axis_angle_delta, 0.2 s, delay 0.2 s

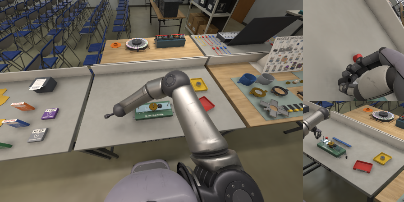R 483 116 849, 0 0 -100, 100 -1 0, 8, tips 12 27 105, 21 46 106, 5 49 106, -9 36 47. Base. Head -8 55. Camera 123 -10 1450, 57 -8 -82, -14 -99 0

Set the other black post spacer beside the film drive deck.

position: 0.0 0.2 -2.9; rotation: -0.01 0.18 0.98 0.4; gripper: 0.0; thumb: 0.1 0.3 0.0; index: -0.1 -0.2 0.0; middle: 0.0 -0.2 0.0; ring: 0.0 0.0 0.1
base: 0.0 0.0 0.0
head: 0.1 -0.1
